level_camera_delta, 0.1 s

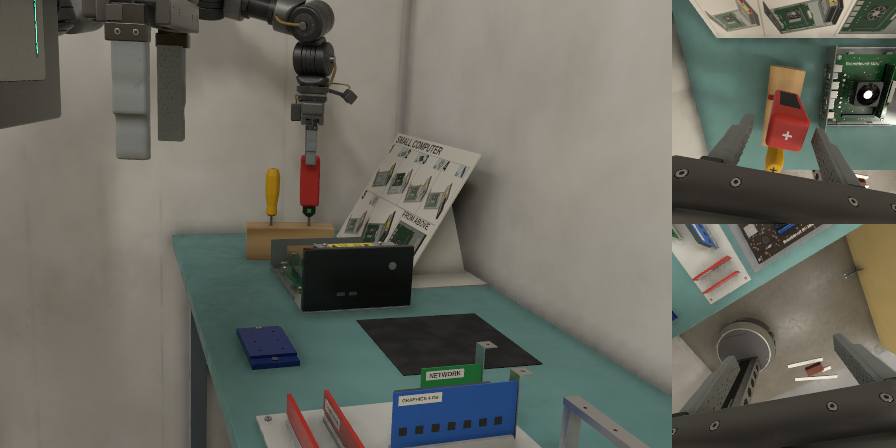R -130 50 509, 0 100 0, 3 0 -100, 110. L -48 187 1516, 0 100 0, 7 0 -100, 68. Base. Camera 411, 1 21 98, 100 -4 0

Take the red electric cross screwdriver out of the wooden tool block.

R501500500 L501541502500500500500 B500500500
